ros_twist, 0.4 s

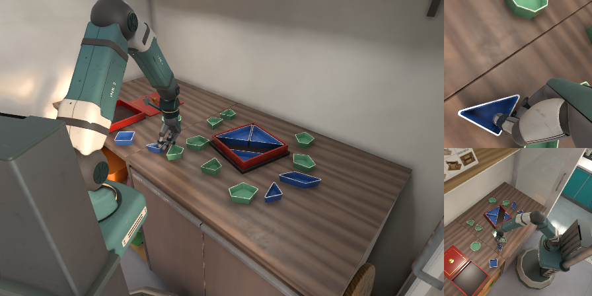R 503 21 24, -57 19 -80, 76 -26 -60, 0, tips 41 45 120, 21 47 122, 5 39 63. Base. Camera -333 -409 640, 81 20 -56, 25 -97 1

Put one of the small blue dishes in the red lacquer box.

twist: {linear: {x: 0.000, y: 0.000, z: 0.000}, angular: {x: 0.00, y: 0.00, z: 0.00}}
gripper: {position: 0.000}
thumb: {thumb_x: -0.024, thumb_y: 0.022, thumb_z: -0.004}
index: {index_x: -0.003, index_y: 0.003, index_z: -0.002}
middle: {middle_x: 0.000, middle_y: 0.004, middle_z: 0.001}
cmd_vel: {linear: {x: 0.000, y: 0.000}, angular: {z: 0.000}}
